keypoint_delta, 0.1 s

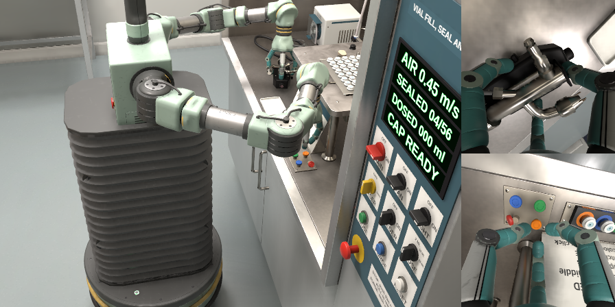R 251 1024 1362, 0 100 -1, 14 1 99, 24, tips 0 -20 146, 17 10 146, -17 10 147. L 211 1042 1829, -1 97 -23, -7 -23 -97, 72, tips 0 43 146, 42 -21 147, -36 -22 147. Base. Camera 1093, 1 62 78, 100 -1 0

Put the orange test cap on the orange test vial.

R506510500501499497502499506t500500500i500500500m500500500 L499507498502505517500496489t499498500i463507489m534506488 B500500500
